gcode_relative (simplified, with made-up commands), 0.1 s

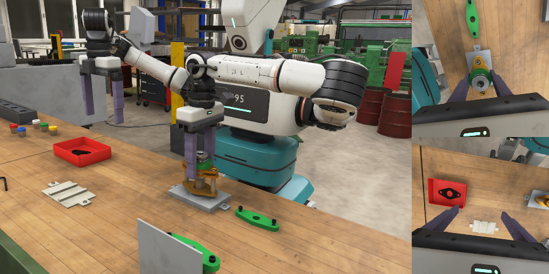R 401 -290 177, 0 0 -100, -1 100 0, 128. L 349 29 83, 0 0 -100, 100 0 0, 58. Base. Camera 934 496 418, -75 -58 -32, -62 79 2

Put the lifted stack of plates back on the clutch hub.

T2 G91 G1 X0.0 Y0.0 Z-2.0 A0.0 B0.0 C0.0 S47.6
